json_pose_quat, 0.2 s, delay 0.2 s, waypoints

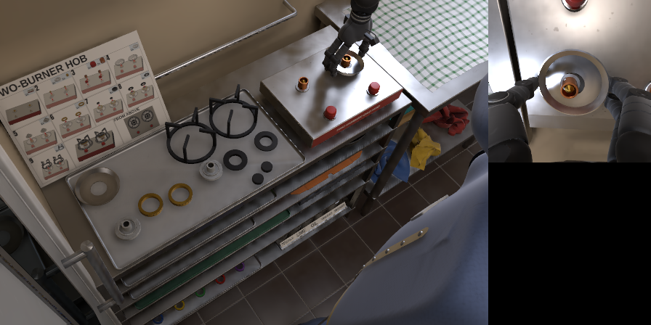R 647 -597 85, 0 0 -100, 20 98 0, 108, tips 0 -67 177, 15 64 178, -15 63 178. Base. Camera 143 457 1229, 34 -40 -85, -71 -70 4
{"arm": {"position": [0.647, -0.597, 0.085], "rotation": [0.000, 0.099, 0.995, -0.002], "gripper": 0.108, "thumb": [0.000, -0.067, 0.177], "index": [0.015, 0.064, 0.178], "middle": [-0.015, 0.063, 0.178]}, "base": [0.000, 0.000, 0.000]}

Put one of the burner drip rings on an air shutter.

{"arm": {"position": [0.646, -0.599, 0.085], "rotation": [0.000, 0.094, 0.996, 0.000], "gripper": 0.107, "thumb": [0.000, -0.068, 0.177], "index": [0.015, 0.065, 0.178], "middle": [-0.015, 0.064, 0.179]}}
